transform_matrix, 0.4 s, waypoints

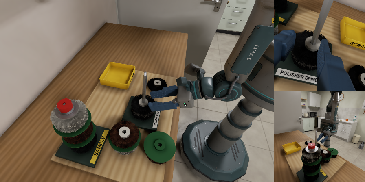R 579 222 979, 87 -13 -48, -14 -99 2, 43. Camera 604 626 1443, 7 -67 -74, -99 -11 1
matrix: 0.474 -0.136 0.870 0.579 -0.048 -0.991 -0.128 0.222 0.879 0.019 -0.476 0.979; gripper: 0.043

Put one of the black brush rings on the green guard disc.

matrix: 0.471 -0.140 0.871 0.616 -0.048 -0.990 -0.133 0.211 0.881 0.021 -0.473 0.956
